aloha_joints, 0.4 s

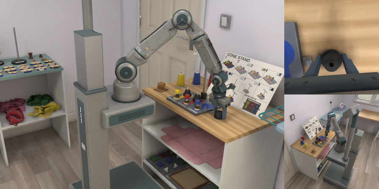R joints 29 42 -14 109 37 27 -72, 465 -315 775, 17 1 -99, 0 -100 -1, 53. Torso joints 467. Base. Camera -706 -1329 1524, 50 77 -39, 84 -54 1
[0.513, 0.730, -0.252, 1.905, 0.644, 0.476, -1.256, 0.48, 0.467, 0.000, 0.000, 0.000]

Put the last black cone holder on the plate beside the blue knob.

[0.457, 0.652, -0.301, 1.922, 0.597, 0.538, -1.192, 0.39, 0.467, 0.000, 0.000, 0.000]
